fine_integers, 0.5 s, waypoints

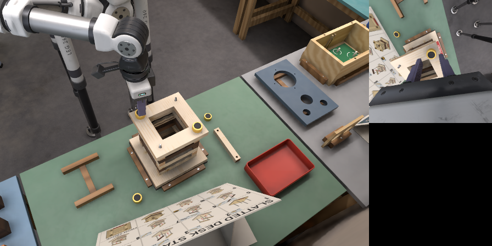R 545 -72 245, 1 0 -100, -98 20 -1, 42. Base. Camera 980 -242 841, -45 34 -83, 53 84 6
54504,-7228,24464,-19851,24311,-111,4216,0,0,0

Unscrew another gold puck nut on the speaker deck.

54331,-7151,20447,-19501,24648,9,4216,10,0,1
